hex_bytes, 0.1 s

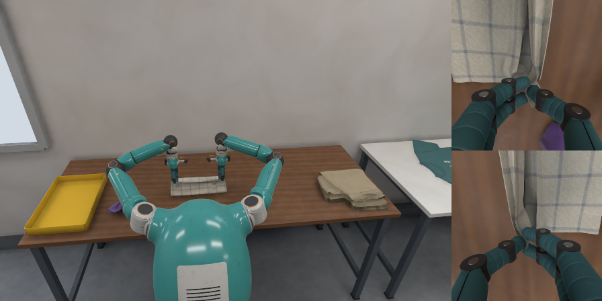R -22 981 1327, 0 100 -8, -9 8 99, 0, tips 0 -10 145, 12 2 147, -12 1 146. L -282 980 1297, 1 100 -8, 11 -8 -99, 0, tips 0 8 145, 12 -4 148, -12 -4 147. Base. Camera 1877, 0 52 85, 100 0 0

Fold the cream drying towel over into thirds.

801860807842803801FFF8008008008008008008008008007FE7A08087BE7FE7FEFFF800800800800800800800800800800800800
